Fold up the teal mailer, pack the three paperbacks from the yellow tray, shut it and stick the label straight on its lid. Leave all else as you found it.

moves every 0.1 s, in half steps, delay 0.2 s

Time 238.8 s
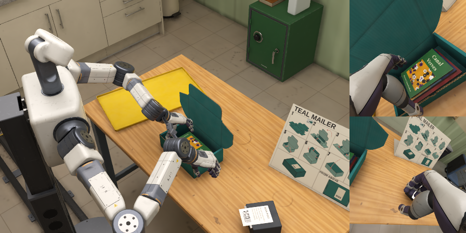C543 R510823514500600500593500536030t516524625i521569625m504569625r488570621l473572609e450785431 L482849593500600500411500455096t515515621i521391623m504390624r487390621l472393601e416805658

L427508584500538500500e386454596
L429506584500538500500e376448586
L428506586500540500500
L428506586499540502500
L430506587499538502500
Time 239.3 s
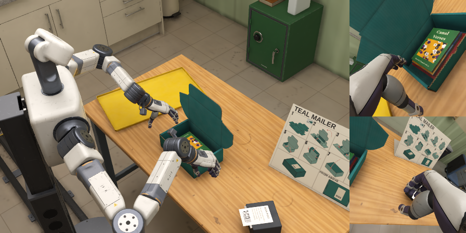C543 R510823514500600500593500536030t516524625i521569625m504569625r488570621l473572609e450784430 L464850614500600500401500487096t515515621i521391623m504390624r487390621l472393601e386795681

L431506585500538500500
L431506585500538500500
L429506584499538502500
L431506585499538502500
L435506578498536499500
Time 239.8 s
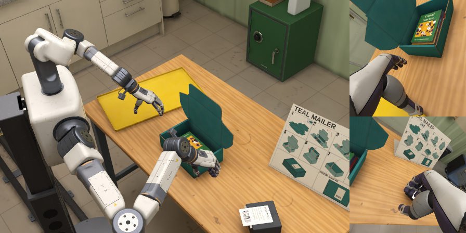C543 R510823514500600500593500536030t516524625i521569625m504569625r488570621l473572609e450784431 L447852634500600500402500518096t515515621i521391623m504390624r487390621l472393601e361782688

L445504568498532499500
L455504557500526500500
L466504542500520500500
L481502521
hold
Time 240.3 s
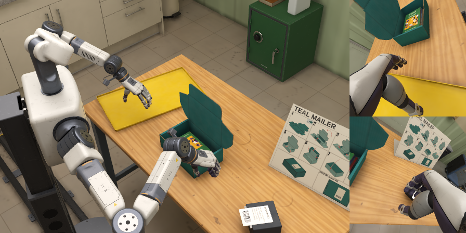C543 R510823514500600500593500536030t516524625i521569625m504569625r488570621l473572609e450784431 L432853652500600500411500545096t515515621i521391623m504390624r487390621l472393601e341770686

hold
hold
R500494500 L500496500
R500482500e500484500 L500482500e500484500
R500464500e500466500 L500466500e500466500
R500450500e500454500 L500450500e500452500
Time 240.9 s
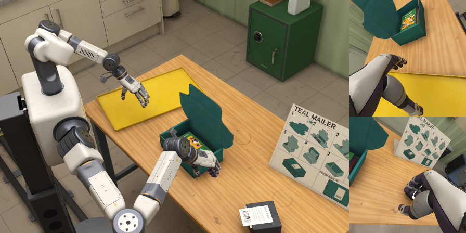C543 R510822514500600500593500536030t516524625i521569625m504569625r488570621l473572609e450784431 L430852655500600500413500549096t515515621i521391623m504390624r487390621l472393601e338768686

R500442500e502450501 L500442500e498448499
R500446500e502450501 L500444500e498450499
R500452500e500452500 L500452500e500452500
R500458500e500454500 L500458500e502454501
R500464500e498454499 L500464500e504456501
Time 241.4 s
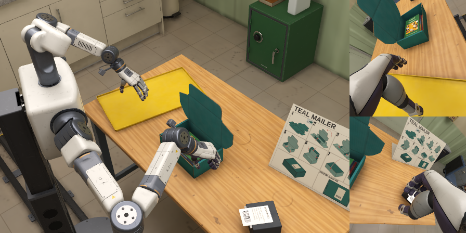C543 R510809514500600500593500536030t516524625i521569625m504569625r488570621l473572609e450771431 L430840655500600500413500549096t515515621i521391623m504390624r487390621l472393601e338756686

R500480500e498468499 L500478500e504470501
hold
R500500500
hold
hold
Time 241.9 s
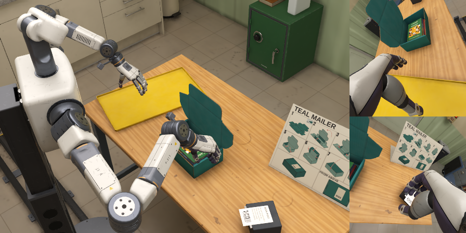C543 R510804514500600500593500536030t516524625i521569625m504569625r488570621l473572609e450765431 L430834655500600500413500549096t515515621i521391623m504390624r487390621l472393601e339750686

hold
L500500500 B500499500
B502492501
B506481503
B510470505
B513459506
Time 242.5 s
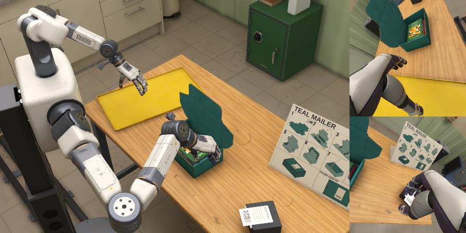C543 R510803514500600500593500536030t516524625i521569625m504569625r488570621l473572609e451765430 L430834655500600500413500549096t515515621i521391623m504390624r487390621l472393601e339750685

B516450507
B518444508
B518440509
B518438510
B518439510
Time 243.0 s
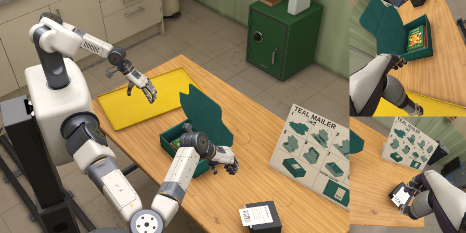C543 R526804498500600500593500538030t516524625i521569625m504569625r488570621l473572609e469765413 L443834637500600500411500546096t515515621i521391623m504390624r487390621l472393601e351750666

B516443509
B514448507
B512456506
B509465505
B506475504
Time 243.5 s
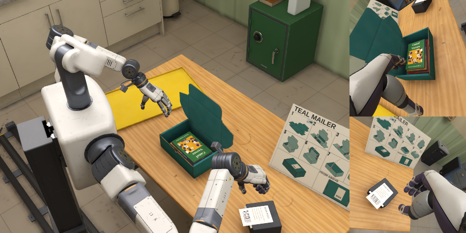C543 R549804476500600500591500541030t516524625i521569625m504569625r488570621l473572609e493765390 L461834612500600500410500543096t515515621i521391623m504390624r487390621l472393601e367750638

B503487502
hold
hold
hold
hold
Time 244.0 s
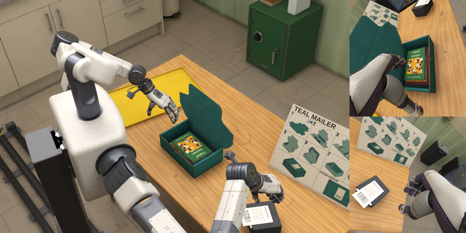C543 R556804469500600500591500542030t516524625i521569625m504569625r488570621l473572609e502765382 L467834604500600500409500542096t515515621i521391623m504390624r487390621l472393601e373750629

hold
hold
hold
hold
hold
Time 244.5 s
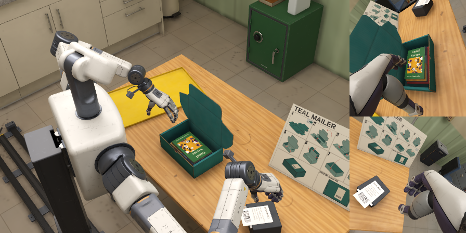C543 R556804469500600500591500542030t516524625i521569625m504569625r488570621l473572609e502765382 L466834604500600500409500542096t515515621i521391623m504390624r487390621l472393601e373750629

hold
hold
Rt504503500i501505501m500501501
Rt528516497i502523500m500514504r500505501l499501500
Rt547535485i503549491m499540503r498523502l496510500
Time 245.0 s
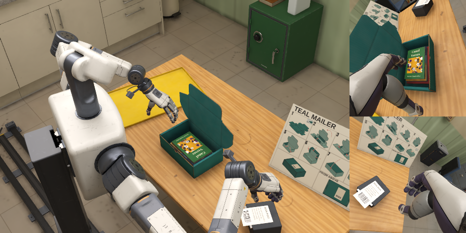C543 R556804469500600500591500542030t516524625i521569625m504569625r488570621l473572609e502765382 L466834604500600500409500542096t515515621i521391623m504390624r487390621l472393601e373750629

Rt546552468i504558479m500569487r496553493l492528494
Rt520560457i504546476m500565476r495564478l490538486
Rt495549462i503527480m501542475r497545479l492535482
Ri501512489l495524483
Rt489511493i501506494m500506493r500509492l498511490
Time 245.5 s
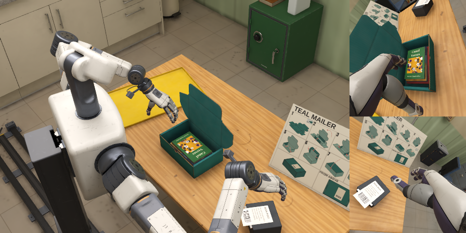C543 R556803469500600500591500542043t571575596i525630609m504635618r484620617l465598604e502765382 L466834604500600500409500542096t515515621i521391623m504390624r487390621l472393601e373750629

Rt494503499m500503497r500506494l499505494
Lt505497501i500498499
Rt499501499r500502497 Lt531479503i501490495m500492499r500497499l500499499
Rr500501498 Lt556447492i503478487m500481495r499488495l498496497
Rr500502497 Lt555419472i505470478m500469488r497475486l494491493
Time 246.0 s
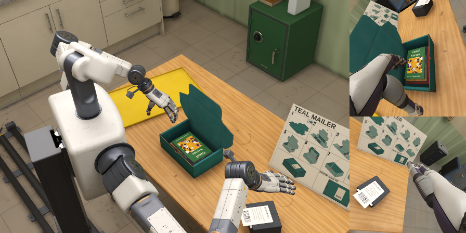C543 R556803469500600500591500542030t556603575i527643597m504654602r483644599l460622586e502765382 L466834604500600500409500542096t516514621i521391623m504390624r487390621l472393601e373750629

Lt520408455i504478483m501470484r496477486l491490491
Lt485429460m501478486r496478483l491489489
Rr499503497 Li501497496m500487489r498488490
Lt483485492r499493493l497495494
Rr499503496 Lt493495497i500500499r500498497
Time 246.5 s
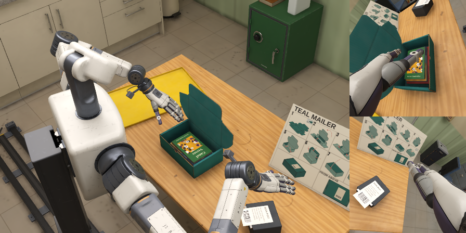C543 R556804469500600500591500542029t556604574i527643597m504654602r483642601l460623585e502765382 L466834604500600500409500542041t573412583i526359601m505353608r483363605l463382591e373750629

Rr500502497 Li501496495m500499499
Rr500500499 Lr500499499
Rr500499501
Rr500499501
Li500497496
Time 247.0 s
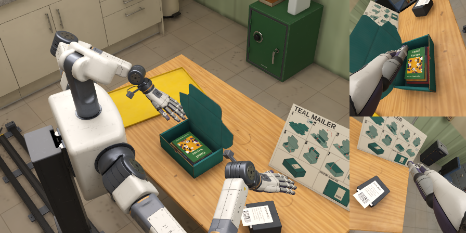C543 R556804469500600500591500542029t556604574i527643597m504654602r482645597l460623585e502765382 L466834604500600500409500542028t555396574i527360601m504347602r482355597l460377585e373750629

hold
Le501502498
hold
Le501502498
Le501500498
Le501500498
Le501500498
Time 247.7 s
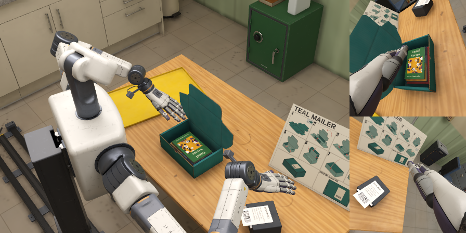C543 R556804469500600500591500542029t556604574i527643597m504654602r482645597l460623585e502765382 L466834604500600500409500542028t555396574i526360601m504347602r482355597l460377585e373750628

Le501502498
Le501502498
Le501500498
Le487524494
hold
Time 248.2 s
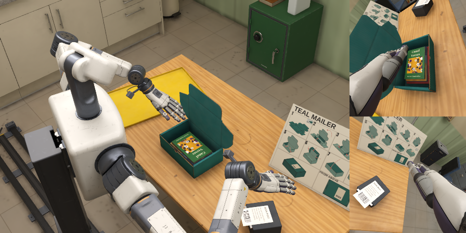C543 R556803469500600500591500542029t556604574i527643597m504654602r482645597l460623585e502765382 L466834604500600500409500542028t555396574i526360601m504347602r482355597l460377585e373750628

Le478538489
Le475544486
Le469560480
Le460574473
Le453594462
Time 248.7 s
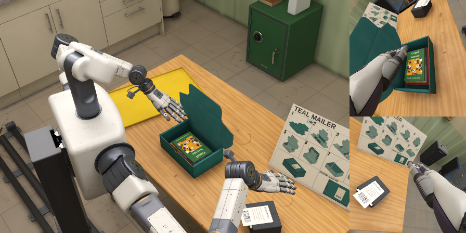C543 R556803469500600500591500542029t556604574i527643597m504654602r482645597l460623585e502765382 L467834603500600499410500544028t555396574i526360601m504347602r482355597l460377585e373753628

Le452608453
Le462610448
Le482598452
Le494592452
Le502592448
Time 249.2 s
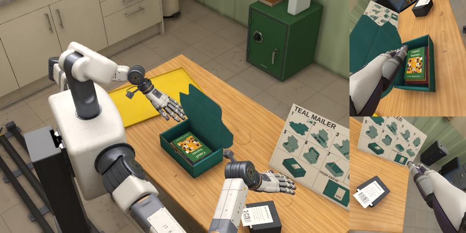C543 R556803469500600500591500542029t556604574i527643597m504654602r482645597l460623585e502765382 L466834604500600499409500542028t555396574i526360601m504347602r482355597l460377585e365773620

Le509592444
Le516590442
Le521576448
hold
hold
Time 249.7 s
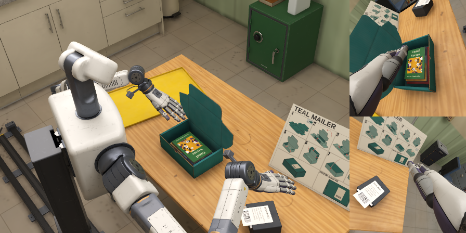C543 R556804469500600500591500542029t556604574i527643597m504654602r482645597l460623585e502765382 L466834604500600499409500542028t555396574i526360601m504347602r482355597l460377585e367800604

hold
hold
R489504513505500504500 L503494499499498497500e502508494
R481510527512500510500 L505490497497494497500
R469518545518498516500 L506484494495492494500
